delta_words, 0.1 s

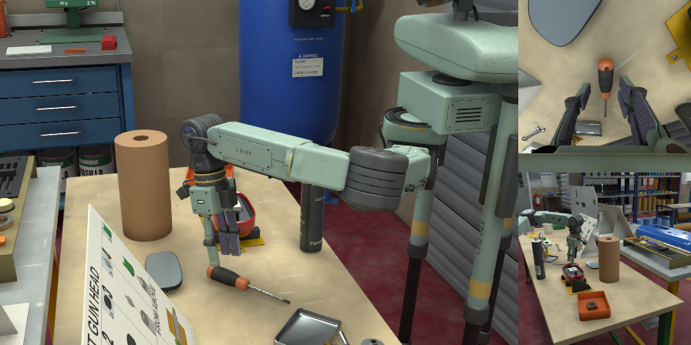R -71 620 1040, 14 98 -17, 51 7 86, 46. Base. Camera 690, 0 39 92, 100 -1 0

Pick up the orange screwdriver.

R down 19 tipaway 0 B500500500
